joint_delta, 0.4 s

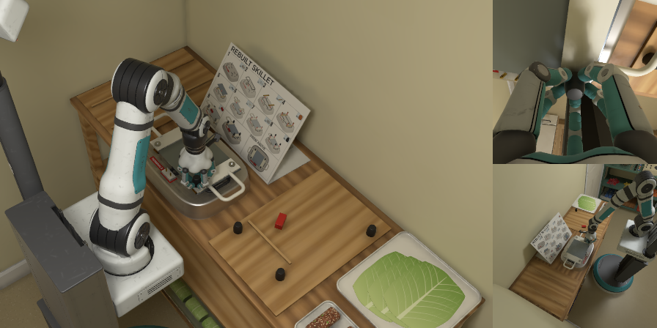R joints -27 20 130 0 30 160, 413 182 120, 0 0 -100, -68 -73 0, 25, tips 0 -21 146, 19 -6 146, 11 16 147, -12 16 146, -20 -6 147. Torso joints 774. Base. Camera -269 -794 1556, 44 49 -75, 77 -64 4

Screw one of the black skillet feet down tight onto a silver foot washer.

R499501500499499587503t500498500i502500500m501502500r498502500l498499499 B500500500
